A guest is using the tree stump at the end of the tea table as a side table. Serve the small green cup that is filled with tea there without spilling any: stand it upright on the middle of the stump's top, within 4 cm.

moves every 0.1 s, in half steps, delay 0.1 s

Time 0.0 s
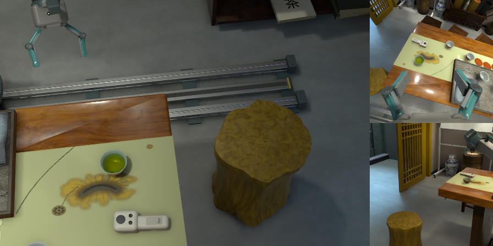C562 R425752423521566427411482458096e391722473

hold
R502506496503500500500
R508516491506498501500
R516538478511494502500
R528562464517490502500
R538584451524488502500
R547598442530484503500
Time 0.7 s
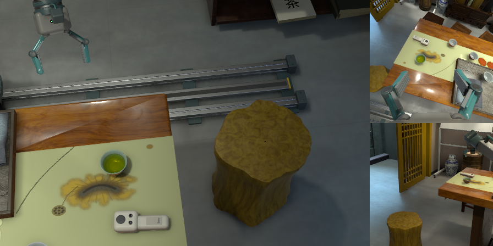C562 R428759419522570433413484454096e394727465

R550608440534482502500
R549612438537482502500
R547614439535484503500
R547616442532484503500
R543612445526488501500
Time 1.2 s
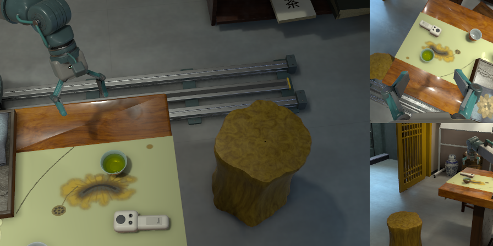C562 R439781407527585454419494442096e403739443

R540608450518490501500
R530588460511494502500
R523564470
R512540483
hold
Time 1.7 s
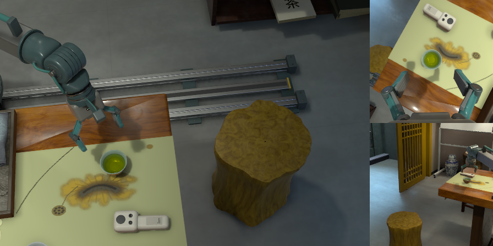C562 R446800398528590465423500437096e409753431

hold
hold
R500502500
R502508496
R505516494
R509534486
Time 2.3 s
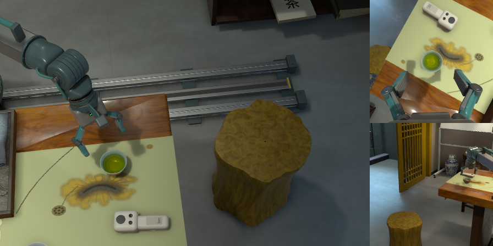C562 R446803398528589465423500437096e409754430

R516550481
R518564474
R521572472
R518566474
R517552480
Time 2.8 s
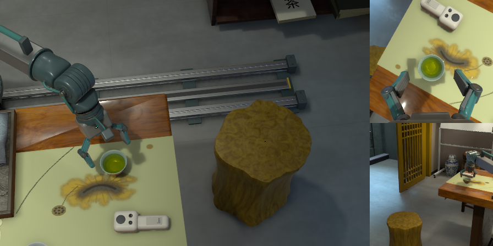C562 R450814393528590465423500437096e413765425

R512536486
R507526490
hold
hold
R502502499
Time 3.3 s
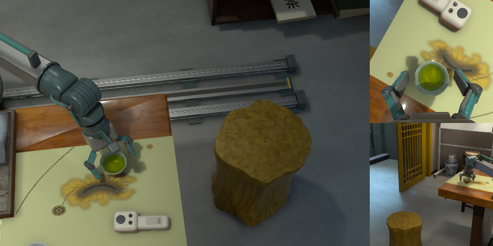C562 R452821391528590465423500437096e415770423

R500500500500500497462
hold
R500500500
R500500500500500500500
hold
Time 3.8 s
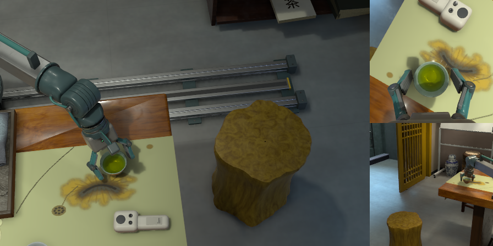C562 R452821390529589465423501437071e414770423

hold
hold
hold
R500492500
R500480500
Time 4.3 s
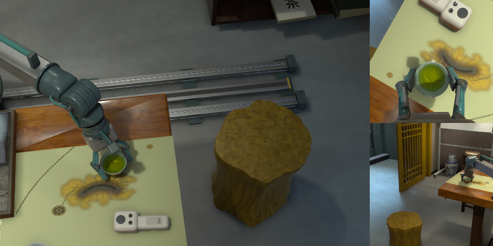C562 R452821390529589465423500437068e414770423

R500454500
R500430500
R500414500
R500414500501500502500
R500430500
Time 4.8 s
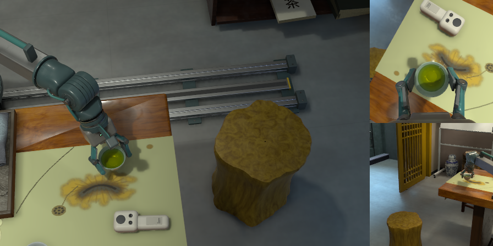C562 R452809390529589465423500437068e414758423

R500450500
R500472500
hold
hold
hold
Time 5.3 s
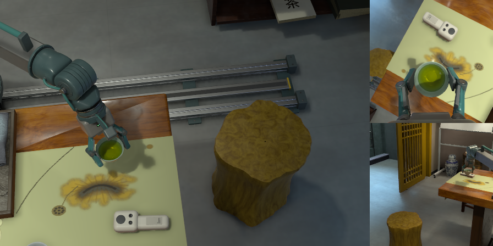C562 R452801391528590466423500437068e415752423

hold
B500506503
B500516509
R503500500498500501500 B500529516
R504502502 B500540523
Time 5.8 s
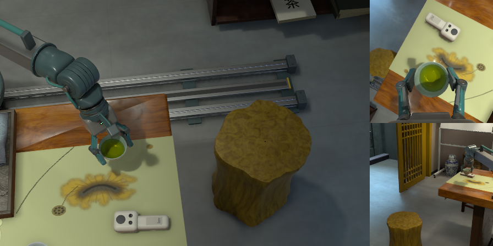C562 R458801394529590466424501435068e423752428

R503500500 B501549528
B502557532
B504563535
B506566537
B507567538
